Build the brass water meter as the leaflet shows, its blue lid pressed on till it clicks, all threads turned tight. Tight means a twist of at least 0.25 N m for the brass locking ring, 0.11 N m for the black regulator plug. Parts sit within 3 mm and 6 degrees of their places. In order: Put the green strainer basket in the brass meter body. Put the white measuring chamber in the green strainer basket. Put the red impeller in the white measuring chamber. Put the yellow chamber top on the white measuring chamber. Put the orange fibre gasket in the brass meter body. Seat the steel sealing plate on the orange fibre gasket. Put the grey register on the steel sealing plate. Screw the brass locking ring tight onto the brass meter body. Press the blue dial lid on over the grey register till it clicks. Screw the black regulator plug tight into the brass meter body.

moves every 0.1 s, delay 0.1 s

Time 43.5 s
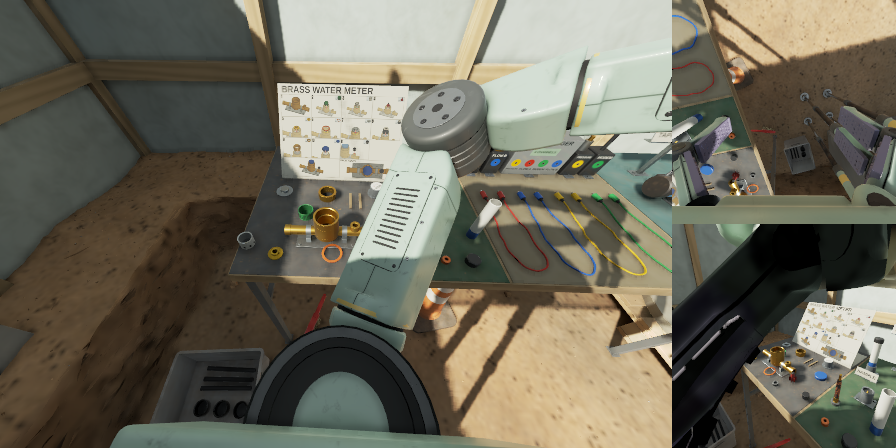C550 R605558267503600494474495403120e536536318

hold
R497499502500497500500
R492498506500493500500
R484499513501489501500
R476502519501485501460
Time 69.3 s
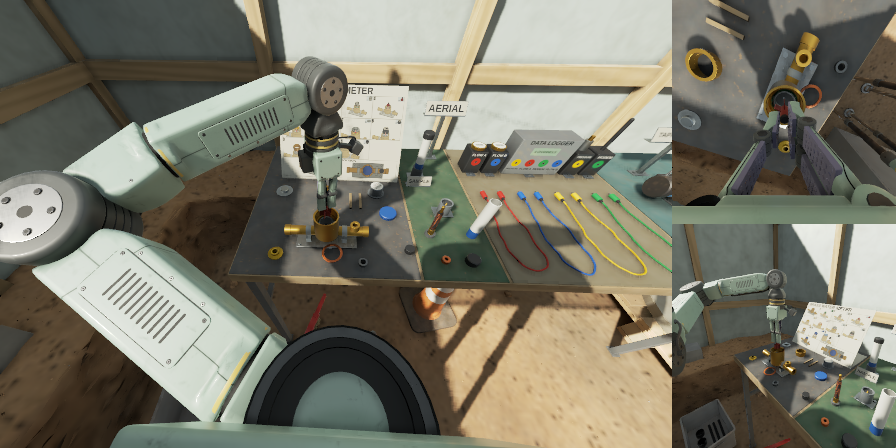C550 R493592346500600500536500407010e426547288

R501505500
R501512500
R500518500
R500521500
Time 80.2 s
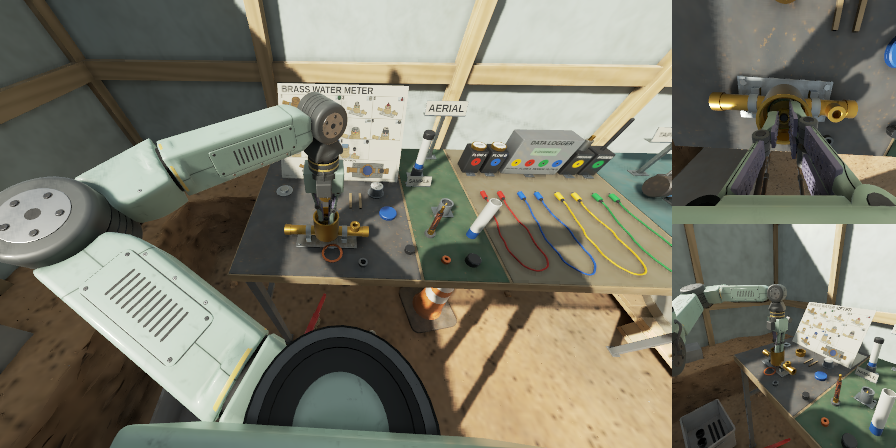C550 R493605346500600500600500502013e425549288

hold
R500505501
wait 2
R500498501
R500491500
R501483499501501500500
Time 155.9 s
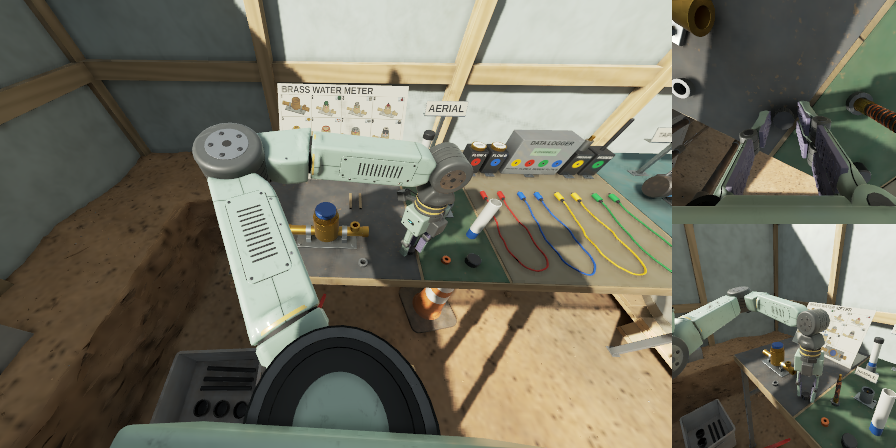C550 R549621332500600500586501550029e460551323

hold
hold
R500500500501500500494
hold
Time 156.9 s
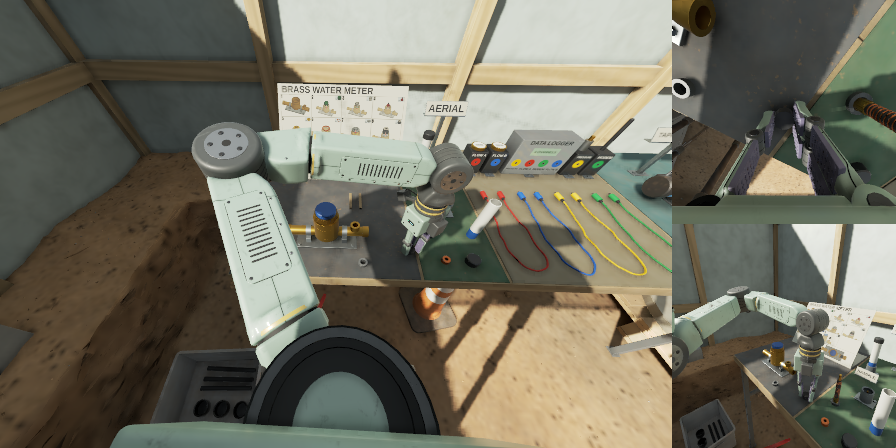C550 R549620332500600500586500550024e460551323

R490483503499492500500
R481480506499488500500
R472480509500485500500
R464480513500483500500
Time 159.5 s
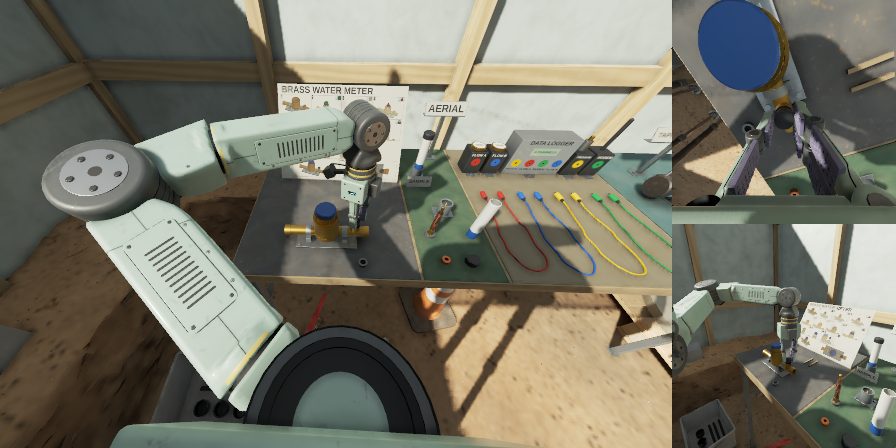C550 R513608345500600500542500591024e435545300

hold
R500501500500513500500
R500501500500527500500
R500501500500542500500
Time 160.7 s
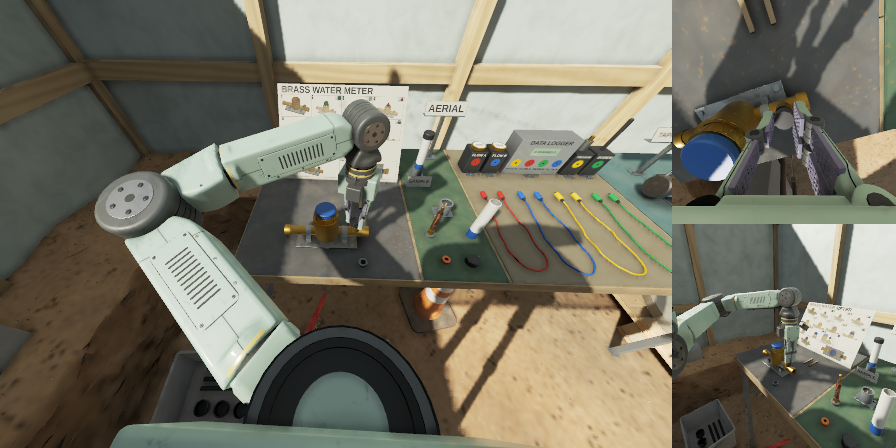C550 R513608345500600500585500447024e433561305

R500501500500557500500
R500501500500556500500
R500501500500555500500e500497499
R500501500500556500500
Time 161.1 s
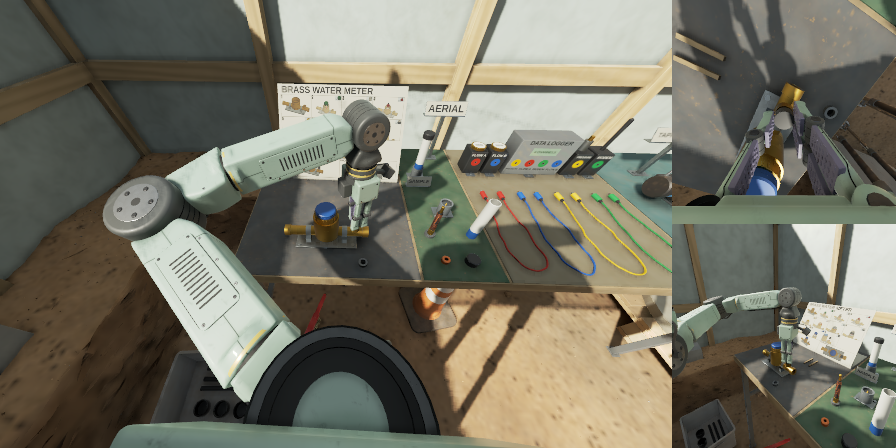C550 R513608345500600500532500405024e433562305

R500501500500557500500
R500501500500556500500e500500500
R500501500500556500500e500493498
R500501500500555500500
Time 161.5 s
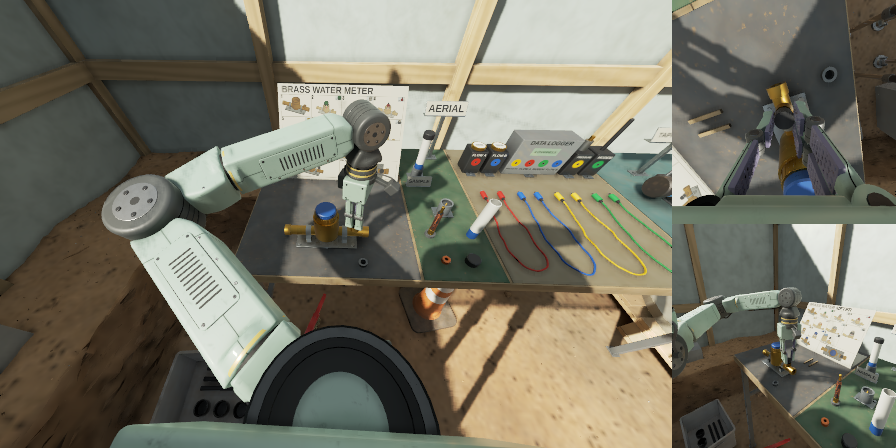C550 R513608345500600500455500411024e434561305

R500501500500557500500e499506501
R500501500500557500500e499498499
R500500500501556500500
R500500500501555500500e500502500
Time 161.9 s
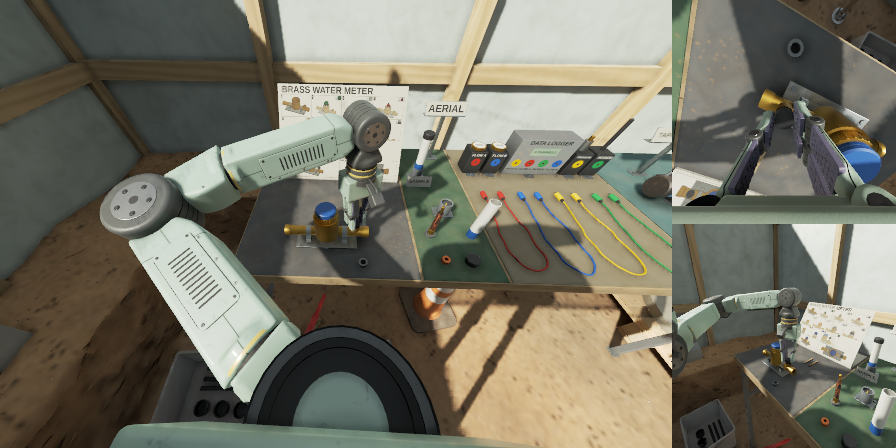C550 R513608345500600500405500470024e433560305

R500500500500556500500e500496499
R500500500500557500500
R499500500500555500500
R500500500500547500500
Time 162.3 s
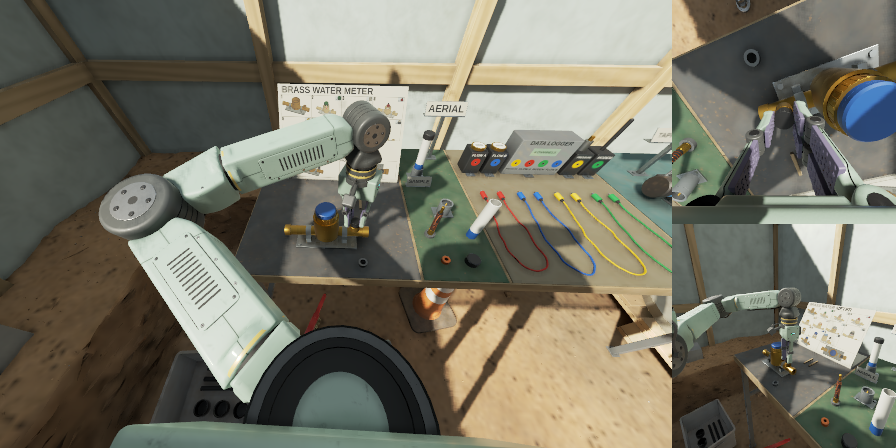C550 R513608345500600500411500546024e433561305

R500500500500537500500
R500500500500522500500
hold
hold
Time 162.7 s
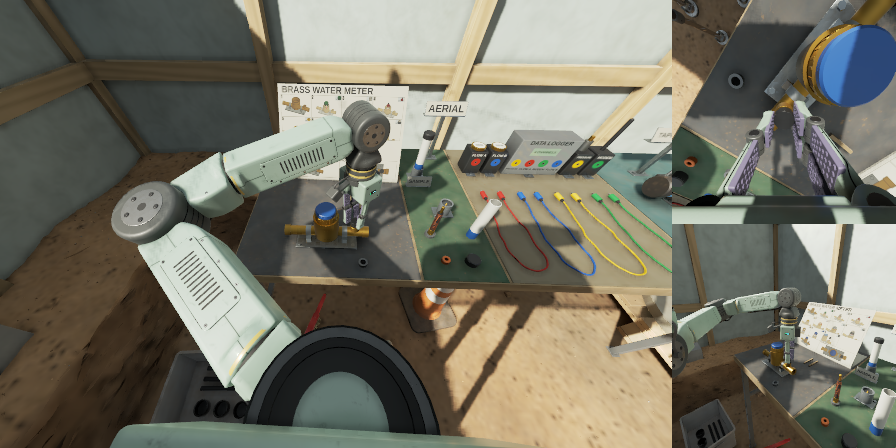C550 R513608345500600500439500580024e433565306

R500500500500500500500
R500500500500500500510
R500500500500500500509
hold
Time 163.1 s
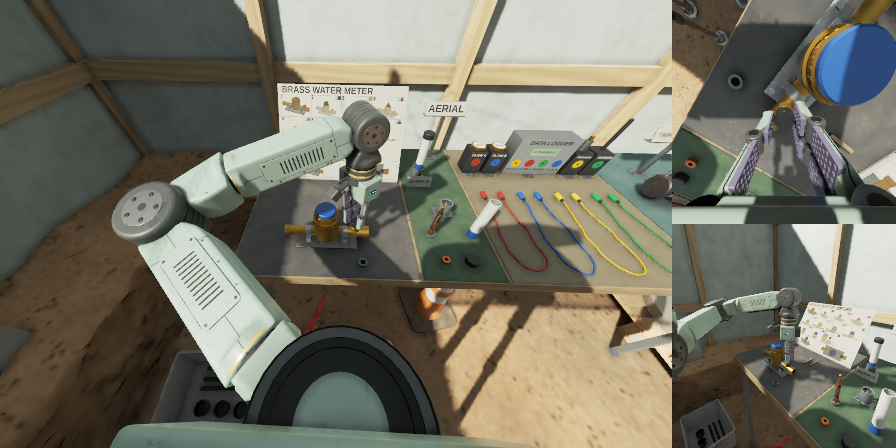C550 R513608345500600500439500580028e433565306

hold
R500500500500498500500
R500500500500486500500
R500500500500472500500e500488497
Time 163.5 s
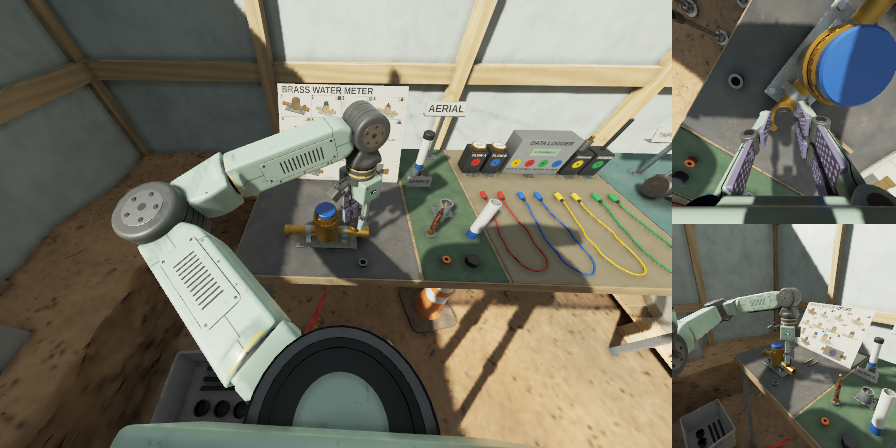C550 R513608345500600500438500578033e433565306

R500500500500457500500
R500500500500446500500
R500500500500442500500
R500500500500441500500
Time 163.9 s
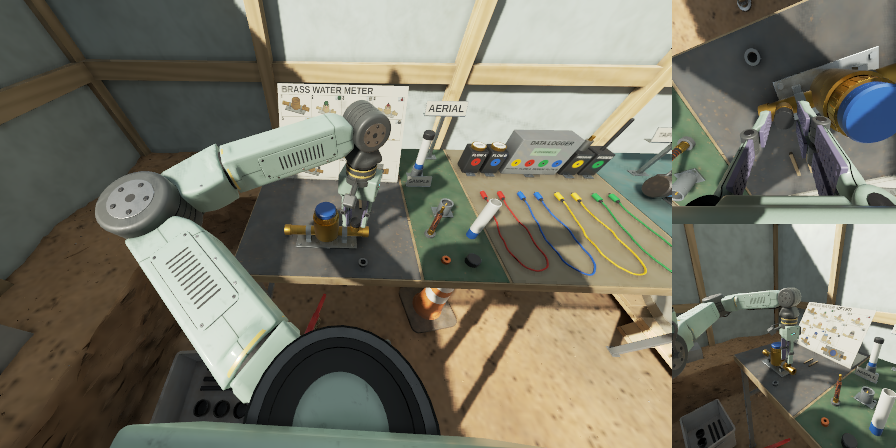C550 R513608345500600500403500526033e433559304

R501499500500441500500
R500500500500439500500
R500500500500440500500
R500500501501441500500
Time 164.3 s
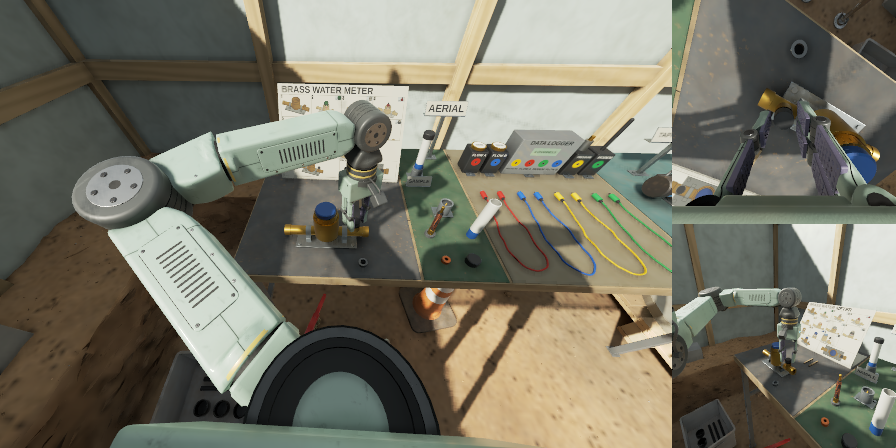C550 R513608345500600500416500446033e434552302

R500500501501440500500
R500500500500440499500e500496498
R500500500500441499500
R500500501500441500500e498505501
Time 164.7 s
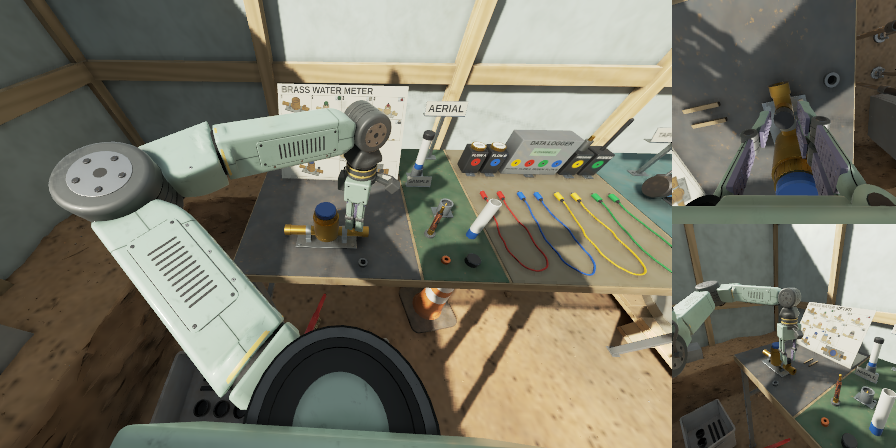C550 R513608345500600500493500400033e435546300

R499500500500439500500e501500500
R500500500500440500500e499504501
R499500500500440500500e501499500
R500500500500441500500e500498499
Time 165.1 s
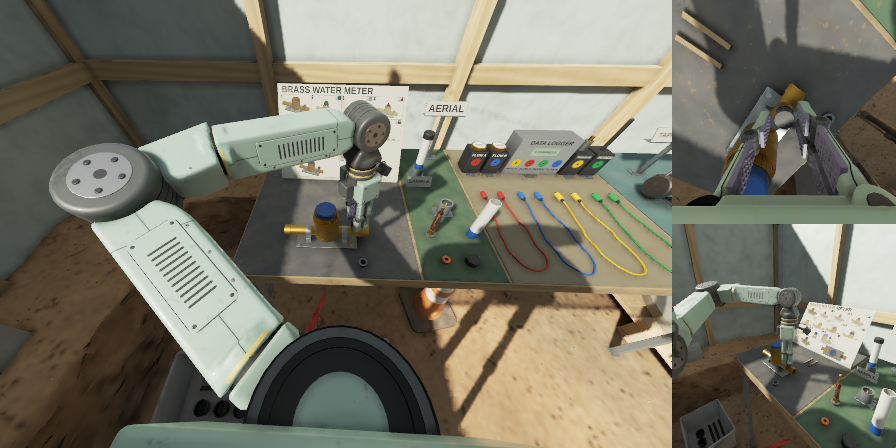C550 R513608345500600500562500422033e434546300

R499500500500440500500e500501500
R499500500500440500500
R500500500500440500500e499503501
R500500500500440500500e500500500
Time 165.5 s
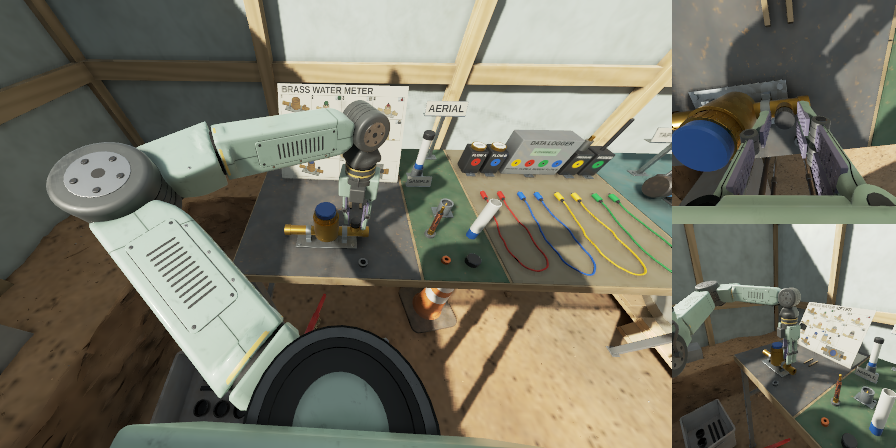C550 R513608345500600500600500495033e434546300

R500500500500441500500e500503501
R499500500500440500500e500499499
R500500499500440500500e500498499
R500500499500442500500e501501501
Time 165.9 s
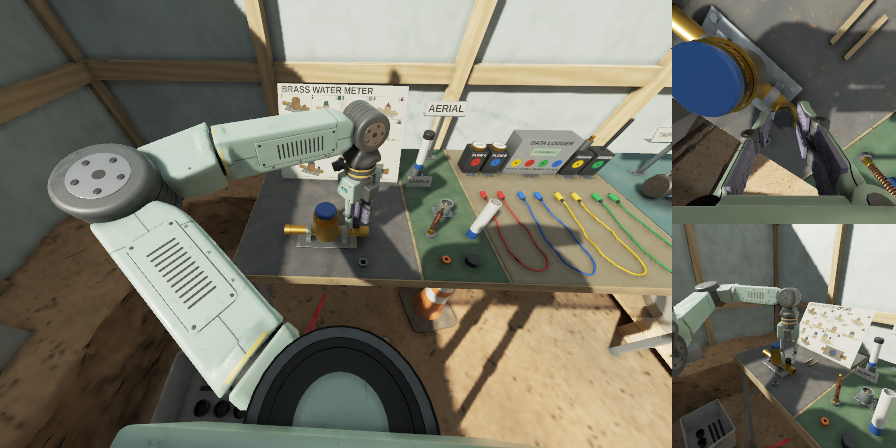C550 R513608345500600500564500577033e434546300

R500500499500450500500
R500500500500460500500e502495499
R500500500500476500500
hold
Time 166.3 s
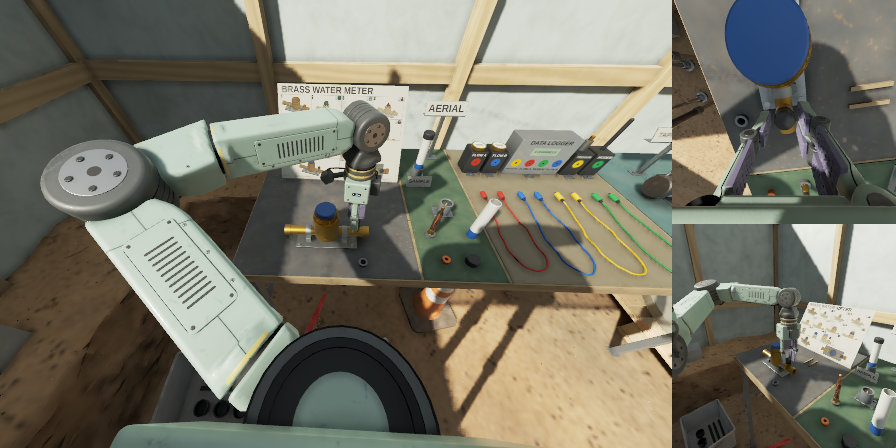C550 R513608345500600500512500599033e435545300

hold
R500500500500500500486
hold
hold
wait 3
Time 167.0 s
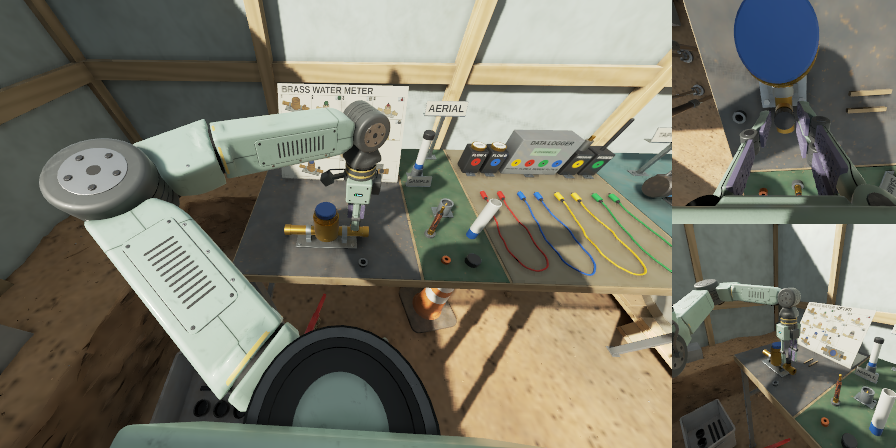C550 R513608345500600500511500599033e435544299

hold
hold
hold
hold
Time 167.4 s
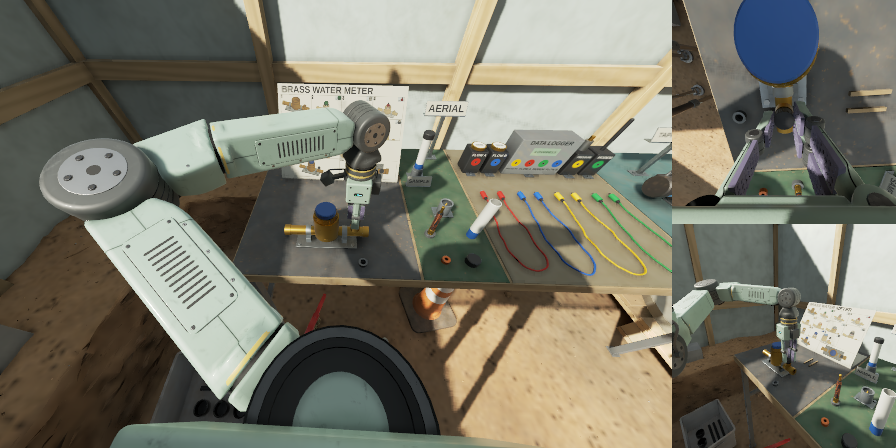C550 R513608345500600500511500599024e435544299

R500500500500503500494
R500500500500514500500
R500500500500529500500
R500500500500544500500
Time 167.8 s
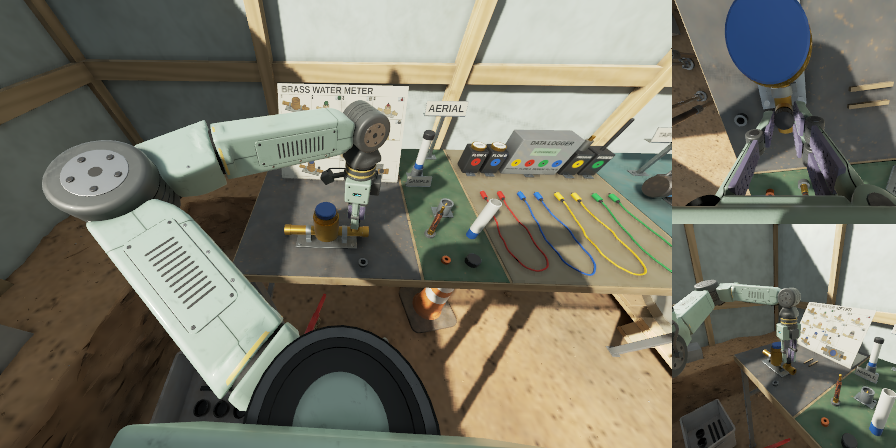C550 R513608345500600500524500597024e434545300

R500500500500553500500
R500500500500558500500
R500500500500559500500e499521507
R500500500500559500500
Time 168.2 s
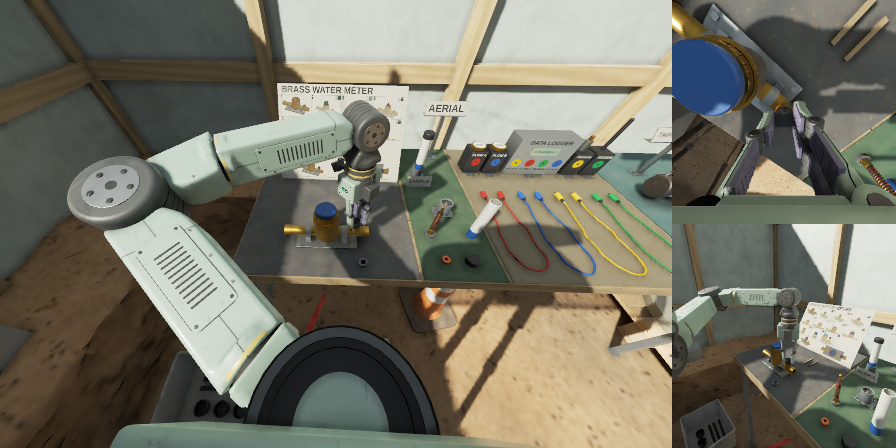C550 R513608345500600500589500546024e433554302

R500500500500558500500
R500500500500560500500
R500500500500559500500
R500500500500559500500e501500501
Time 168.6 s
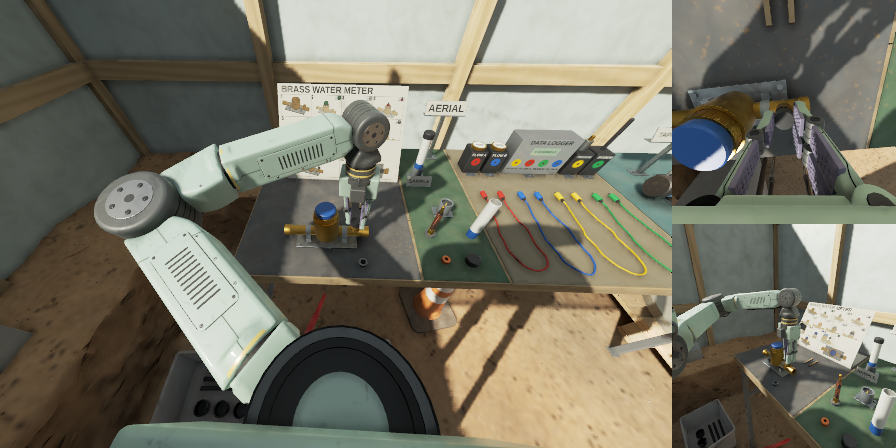C550 R513608345500600500597500475024e433559304

R500500500500559500500
R500500500500559500500
R500500500500559500500e500500500
R500500500500559500500e500495499
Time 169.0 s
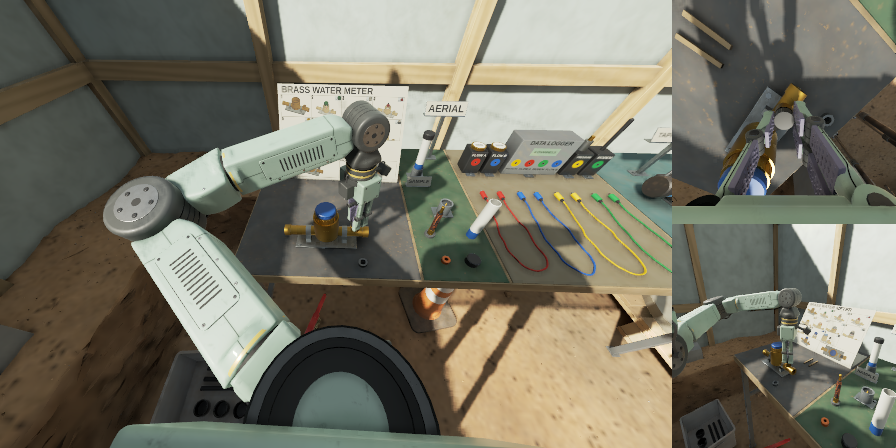C550 R513608345500600500538500407024e433561305

R500500500500560500500
R500500500500559500500e499499499
R500500500501560500500e500498499
R500500500501560500500
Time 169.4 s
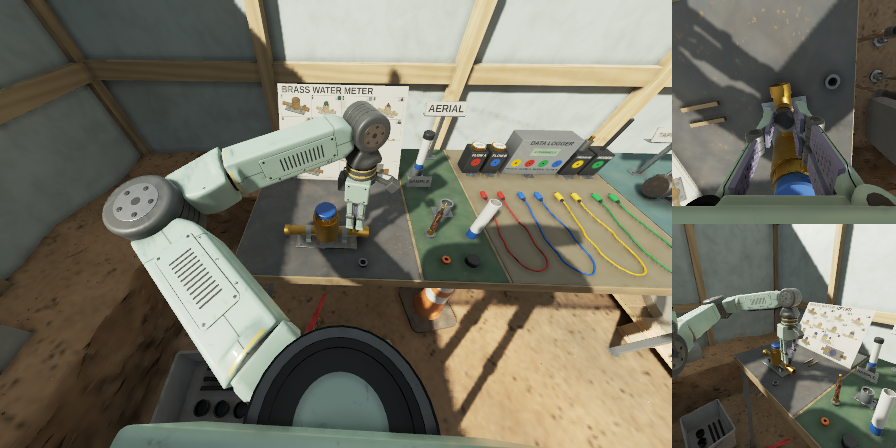C550 R513608345500600500466500406024e433561305

R499500500500560500500e500497499
R499500500500560500500e499496498
R499500500501559500500
R499500500500559500500e500497499
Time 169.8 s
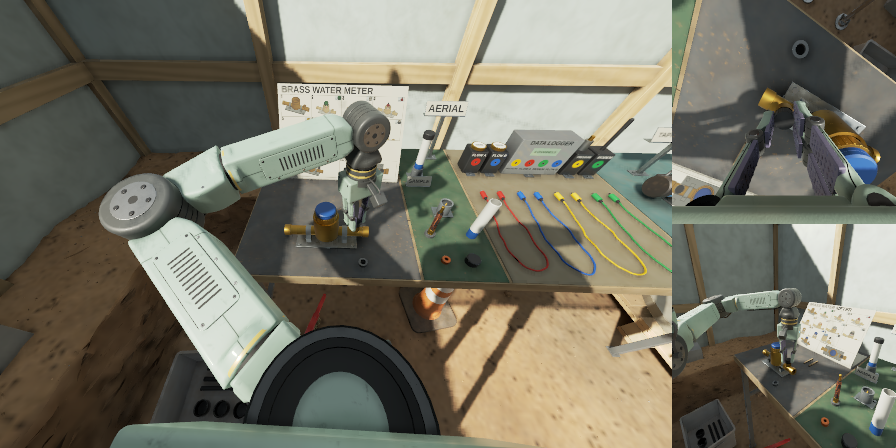C550 R513608345500600500408500462024e433560305

R500500500500561500500e499494498
R500500500500559500500
R499500500500558500500
R499500500500550500500
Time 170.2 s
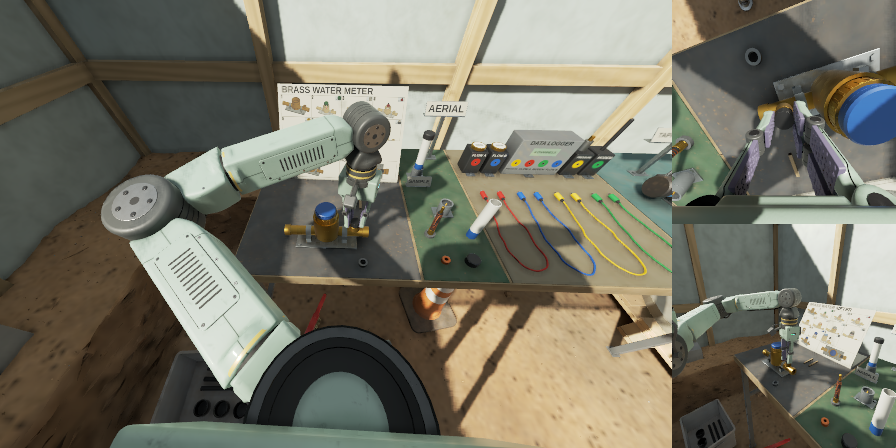C550 R513608345500600500410500543024e433561305

R500500500500541500500
R500500500500523500500
hold
hold
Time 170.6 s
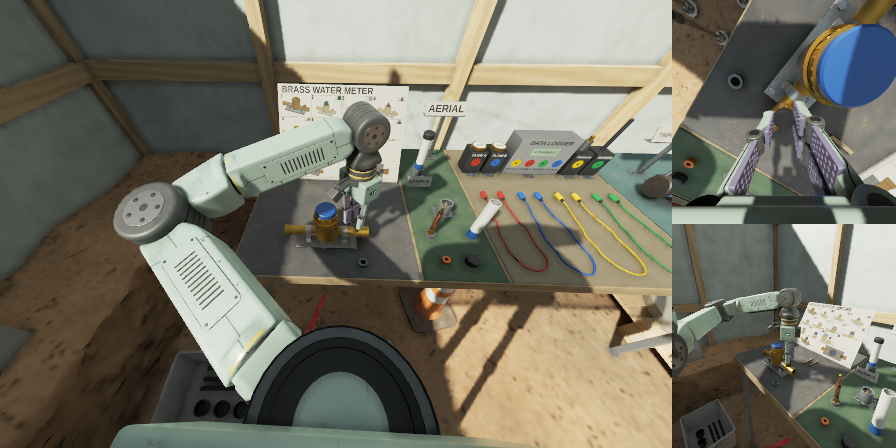C550 R513608345500600500439500580024e434565306

hold
R500500500500500500510
R500500500500500500509
hold
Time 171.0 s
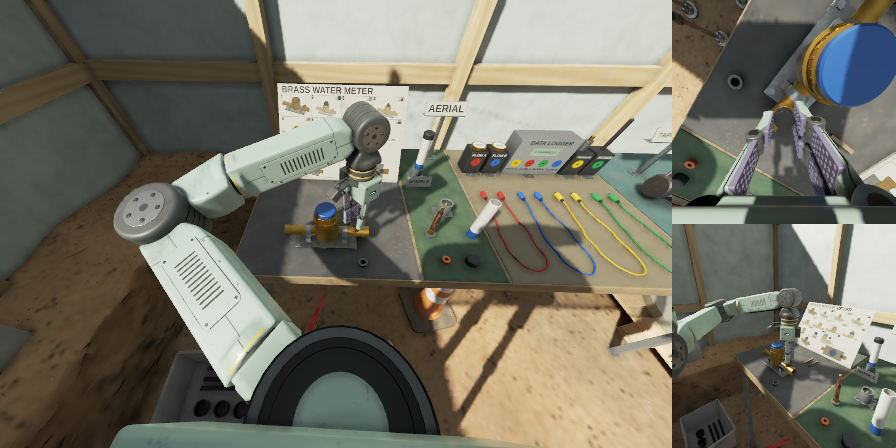C550 R513608345500600500440500580027e434565306

hold
R500500500500493500500
R500500500500479500500
R500500500500464500500
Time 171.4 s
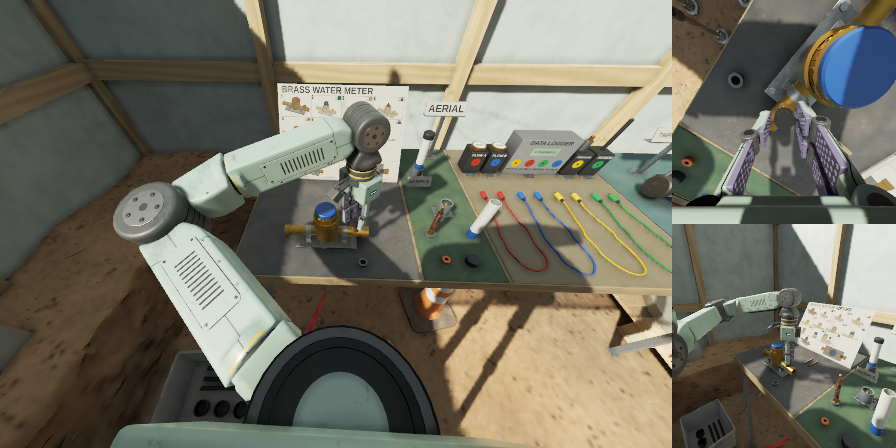C550 R513608345500600500434500576033e434565306

R500500500500451500500
R501500500500443500500
R500500500500441500500
R500500500501440500500
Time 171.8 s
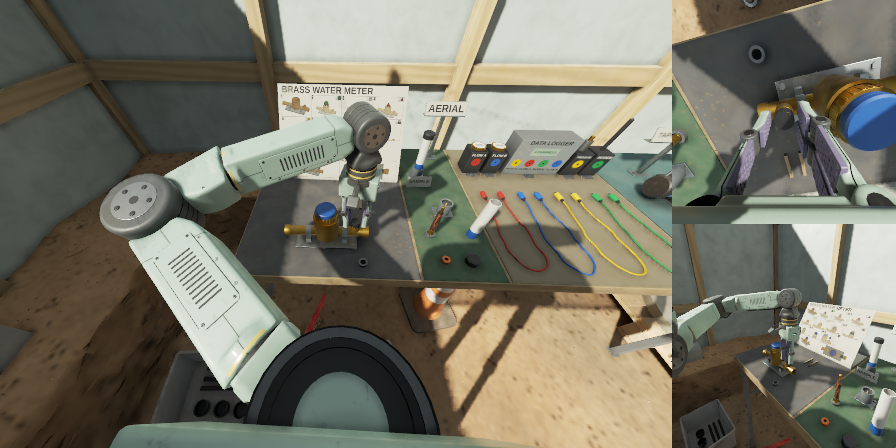C550 R513608345500600500400500505033e433559304

R500499500501441500500
R500499500500441499500
R500500501500441499500
R500500501500440500500
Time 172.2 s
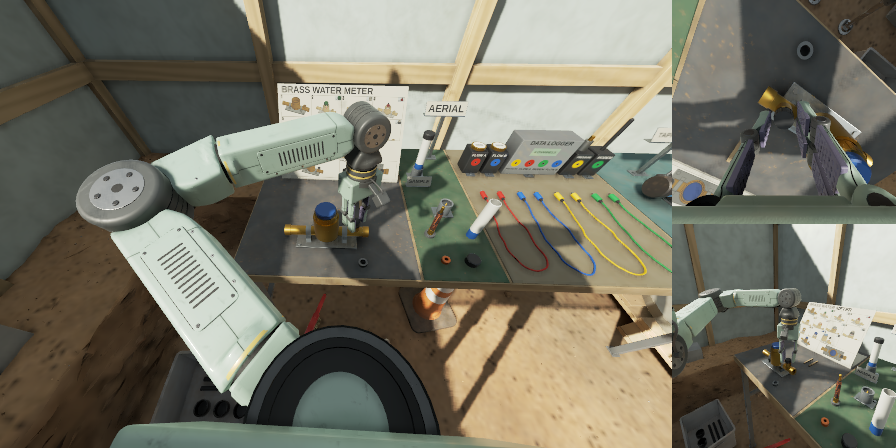C550 R513608345500600500422500437033e433554303

R500500500500441500500
R500500500500440500500e502485495
R500500500500442500500e500496498
R500500501500441500500
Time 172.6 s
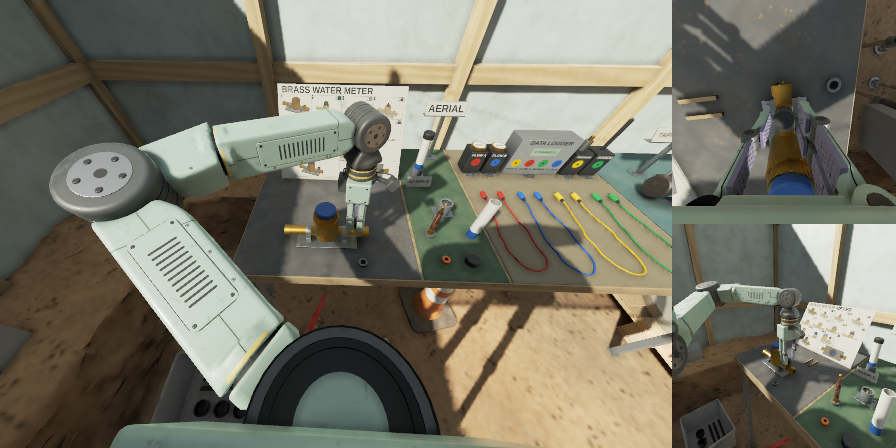C550 R513608345500600500505500400033e435546300

R500500501500441500500e499502500
R499499500500441500500e499499499
R500500500500440500500e498505501
R499500500501440500500e500499499
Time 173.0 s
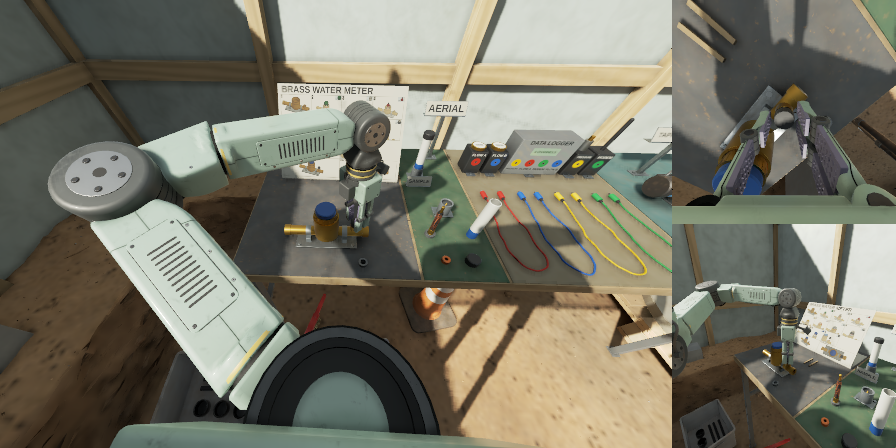C550 R513608345500600500571500429033e435546300

R500500500501441500500e498506501
R499500500500440500500e499501500
R500500499500440500500e500500500
R500500499500441500500e500500500
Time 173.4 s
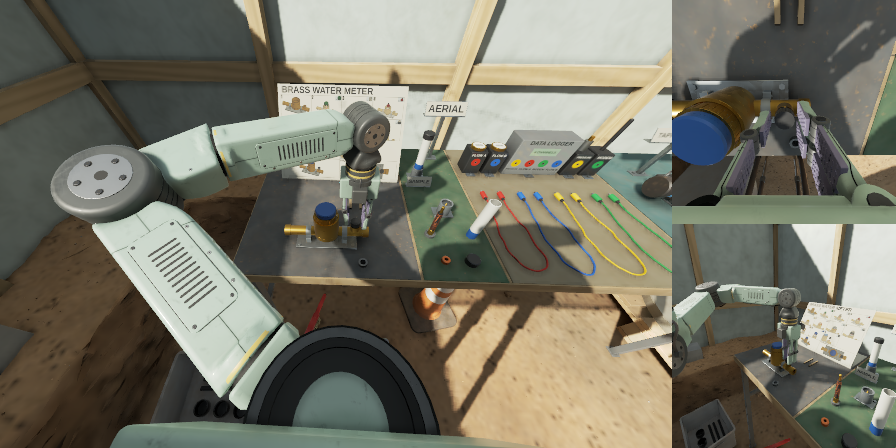C550 R513608345500600500600500505033e434547300

R500500500500442500500e500498499
R500500500500442500500e499502500
R500500500500441500500e500498499
R500500500500445500500
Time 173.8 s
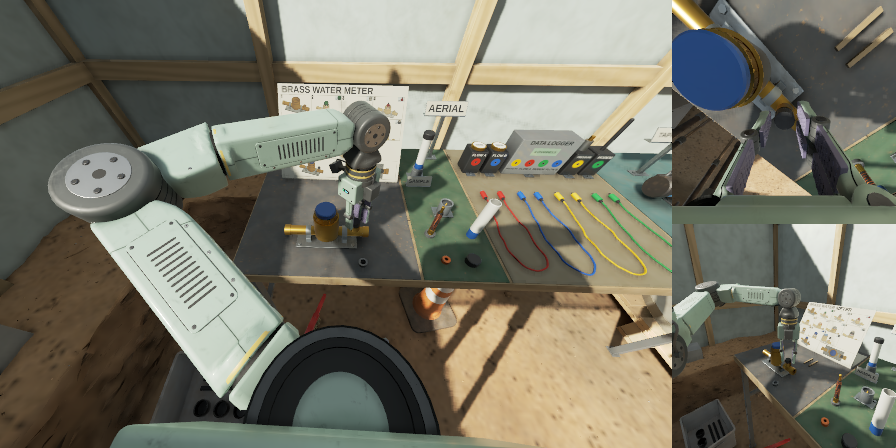C550 R513608345500600500563500577033e434546300

R500500500500455500500
R500500499500468500500
hold
R500500500500496500500
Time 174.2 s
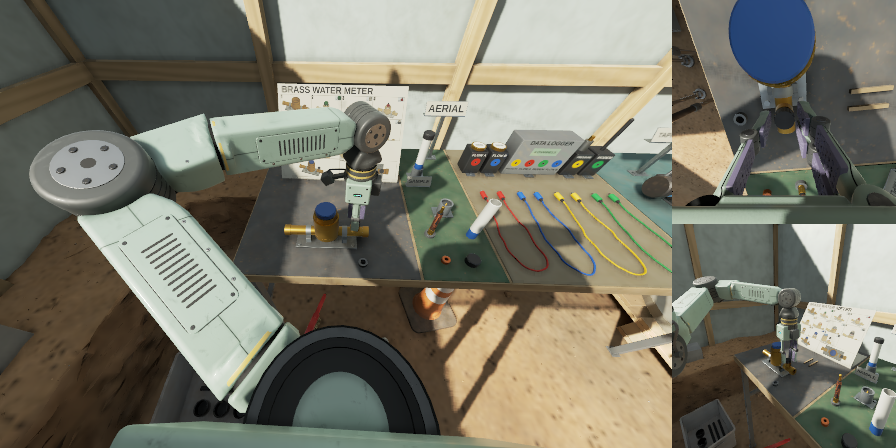C550 R513608345500600500512500599033e435542299

hold
R500500500500500500486
hold
hold
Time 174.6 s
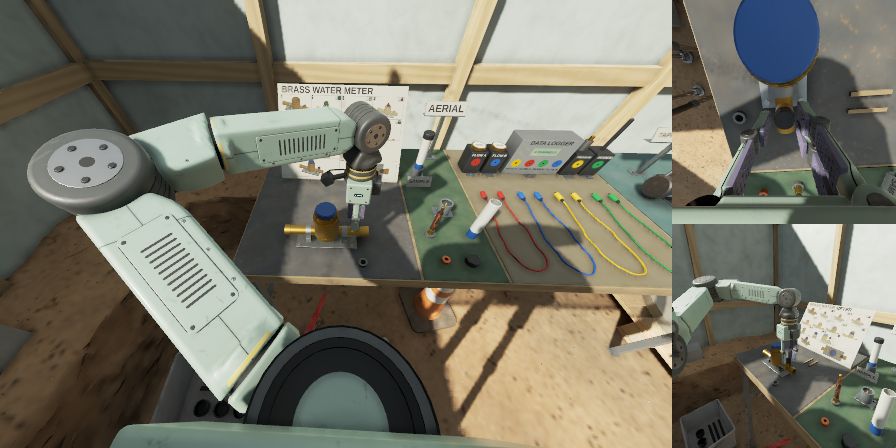C550 R513608345500600500511500599031e435541299

hold
hold
hold
R500500500500508500494
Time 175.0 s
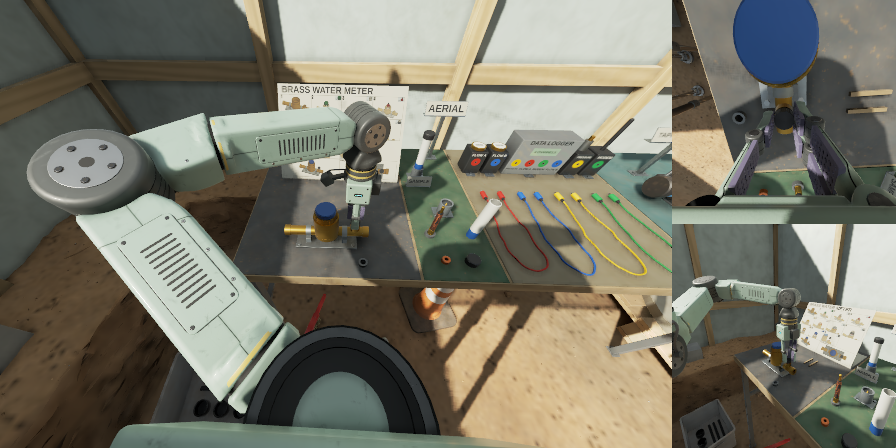C550 R513608345500600500511500599024e435541299

R500500500500521500500
R500500500500536500500
R500500500500549500500e496521507
R500500500500557500500
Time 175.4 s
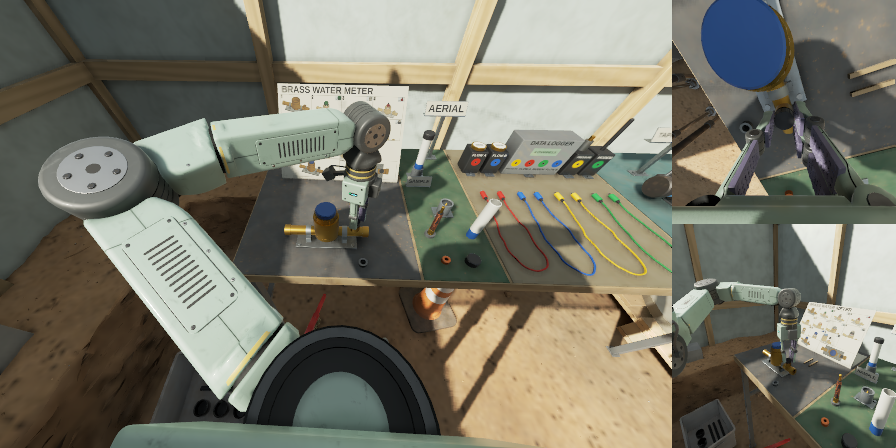C550 R513608345500600500545500589024e435544299

R500500500500559500500
R500500500500560500500
R500500500499560500500
R500500500499560500500
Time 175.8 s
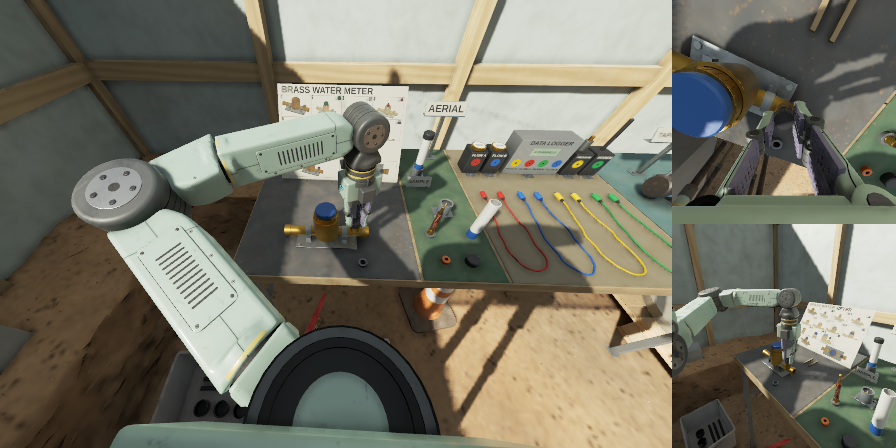C550 R513608345500600500599500517024e433554303

R500500500500559500500e500520506
R500500500500559500500
R500500500500560500500
R500500499500559500500e500500500
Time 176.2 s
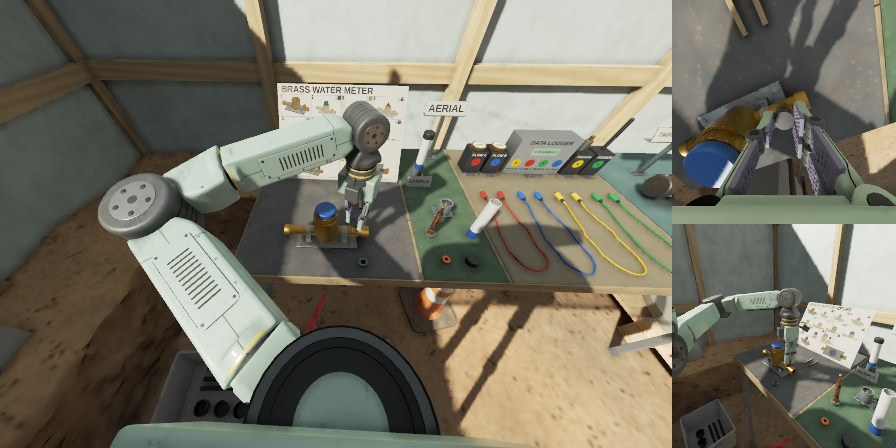C550 R513608345500600500585500447024e433560304

R500500499500560500500
R500500500500560500500e501501501
R500500500500559500500e499495498
R499500500500559500500
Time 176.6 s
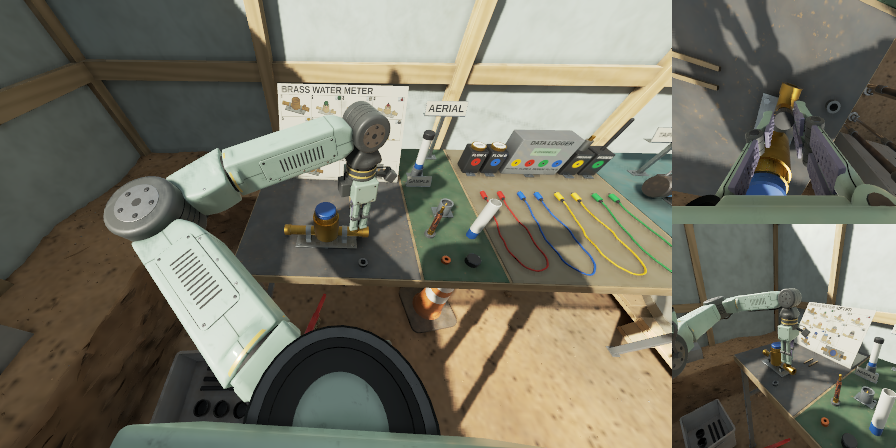C550 R513608345500600500517500401024e433562305

R499500500500560501500e500503501
R499500500500559501500e500495499
R499500500500559500500
R499500500500560500500
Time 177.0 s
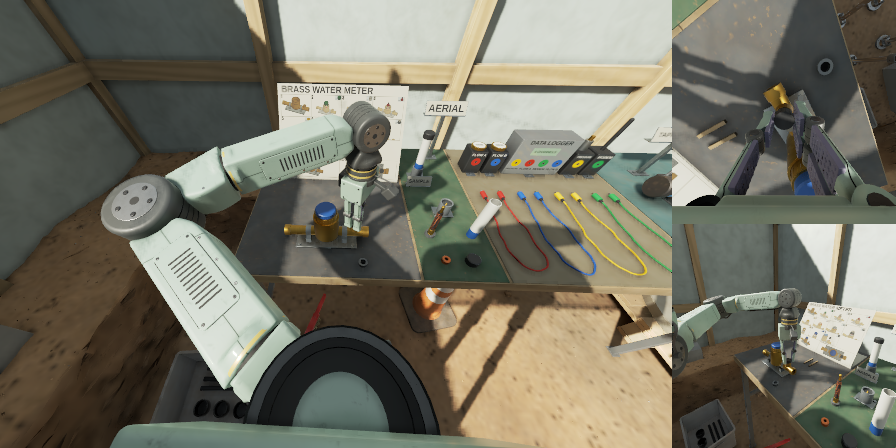C550 R513608345500600500430500429024e433561305

R499500500500558500500e501498500
R499500500500559500500e501494499
R499500500501559500500
R499500500501561500500e500499499
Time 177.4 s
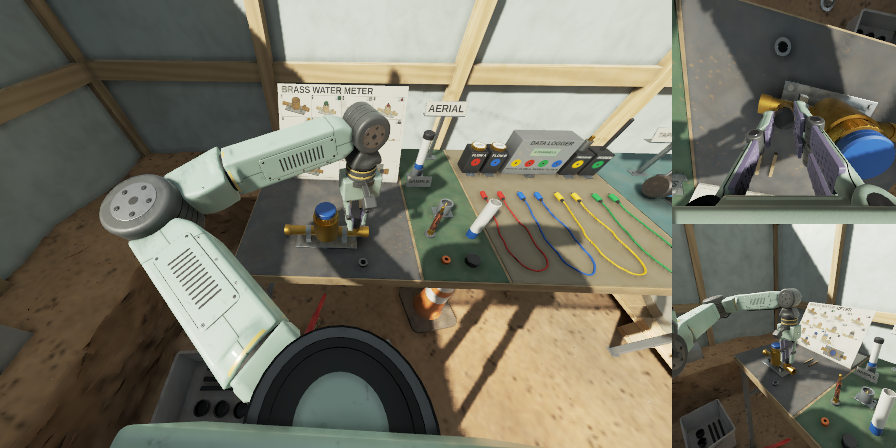C550 R513608345500600500400500493024e433561305

R499500500500559500500e501494499
R500500500500555500500
R500500500500545500500
R500500500500532500500
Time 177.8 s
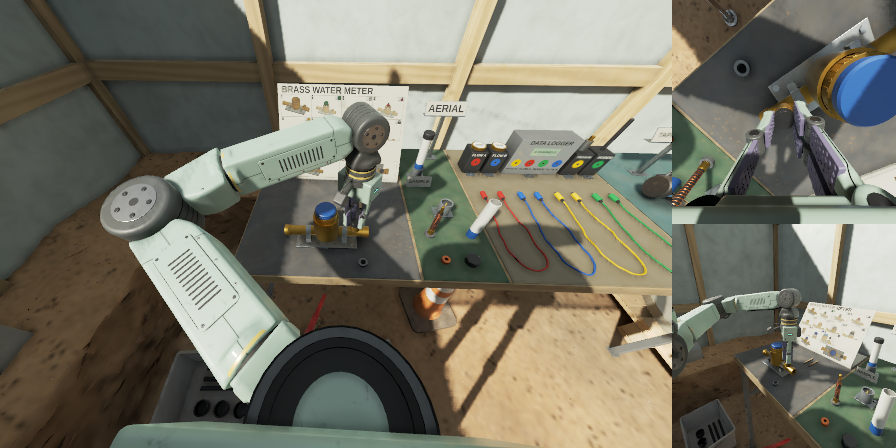C550 R513609345500600500425500566024e433561304

R500500500500515500500
R500500500500504500500
hold
hold
R500500500500500500510
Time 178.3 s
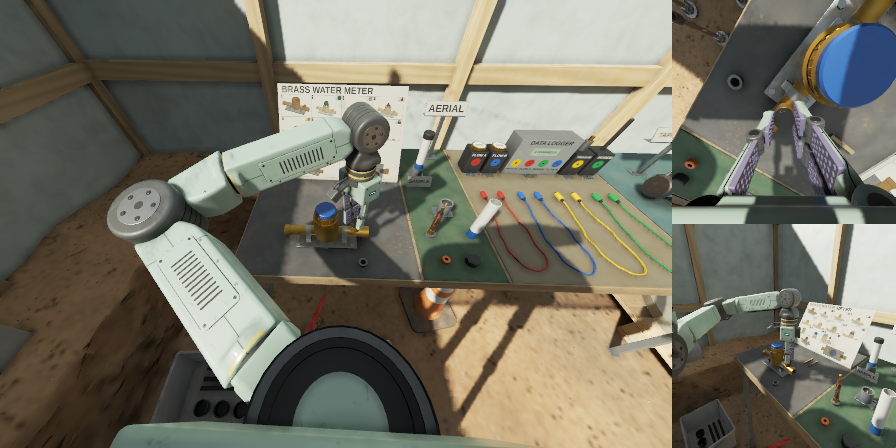C550 R513609345500600500440500580024e433564305

R500500500500500500509
hold
hold
R500500500500492500500
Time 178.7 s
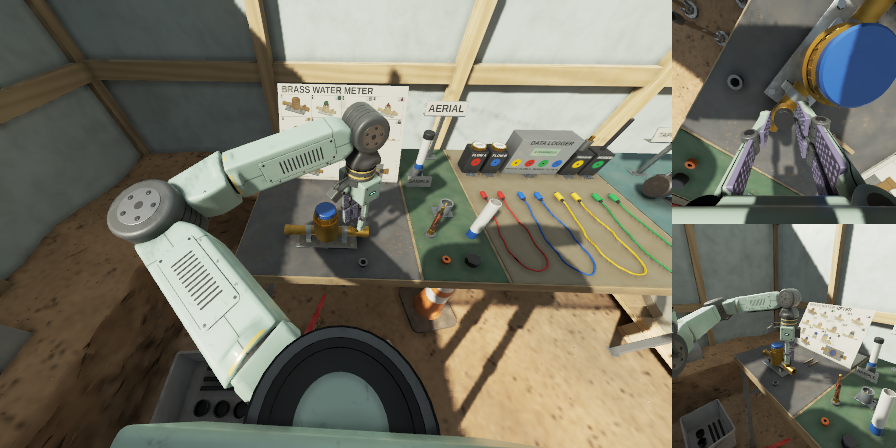C550 R513609345500600500440500580033e433564305

R500500500500479500500
R500500500500464500500
R500500500500451500500
R500500500500445500500
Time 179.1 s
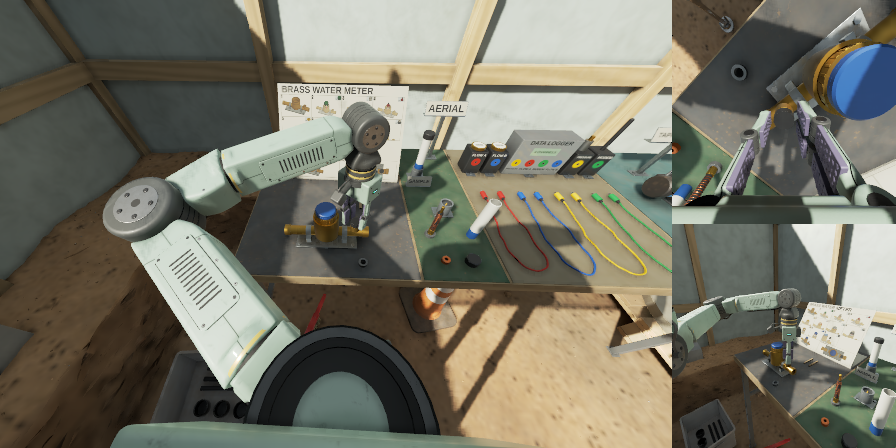C550 R513609345500600500420500560033e433561305

R500500500500441500500
R501500500500440500500
R500500500500441500500
R500500501500441500500
